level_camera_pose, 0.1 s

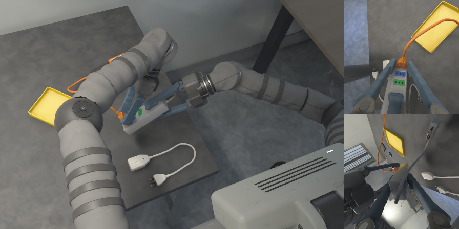R 50 964 608, -87 41 -28, 47 86 -20, 30. L -30 980 594, -32 88 -35, -17 30 94, 33. Camera 1110, 10 85 52, 99 -11 0
R513741402413541472547586480030 L493745399468588465483530594033

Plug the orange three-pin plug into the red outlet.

R511738402410535474540589479000 L492744399462585464482531593000
